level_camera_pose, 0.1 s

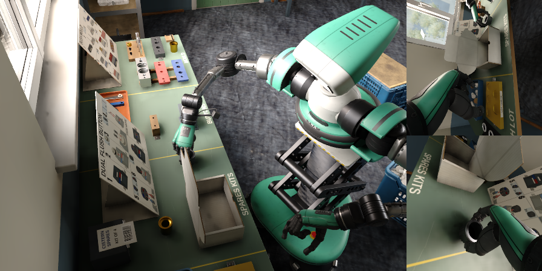R -54 1017 917, 0 100 0, -29 0 -96, 51, tips 15 13 124, 24 78 125, 6 79 125, -10 40 65, -21 39 58. L 259 869 466, -44 81 -40, 79 13 -60, 34, tips 15 -13 125, 15 -81 126, 6 -43 74, -10 -40 66, -21 -39 60. Base. Camera 1047, 0 70 71, 100 0 0
R486754479500600500471500404051t500500500i500500500m500500500r500500500l500500500 L565717367456581460579513440034t500500500i500500500m500500500r500500500l500500500 B500500500

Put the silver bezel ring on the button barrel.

R486754479500600500471500404035t501521497i499491499m500490498r500500497l501500497 Lr500500499
